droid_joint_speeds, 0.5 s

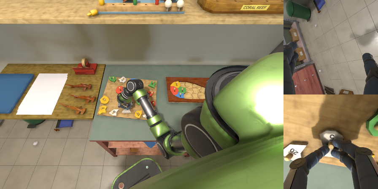R joints 2 3 104 38 -92 115, 504 -168 39, 0 0 -100, -34 -94 0, 3, tips 0 -11 146, 12 12 147, -12 7 147. L joints 85 -12 113 0 -108 -64, 189 526 2, 59 14 -80, -72 -36 -60, 126, tips 0 75 145, 12 -74 147, -12 -74 147. Torso joints 625. Base. Head -32 56. Camera 92 -37 819, 47 -30 -83, -53 -85 0

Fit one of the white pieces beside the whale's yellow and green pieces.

[0.01, 0.04, 0.13, 0.01, -0.16, 0.09, 1.00, 0.000, 0.000, 0.000, 0.000, 0.000, 0.000, 0.000, 0.000, 0.000, 0.00, 0.00, 0.00, 0.00, 0.00, 0.00, 0.00, 0.000, 0.000, 0.000, 0.000, 0.000, 0.000, 0.000, 0.000, 0.000, 0.000, 0.000, 0.000, 0.000, 0.00, 0.00]
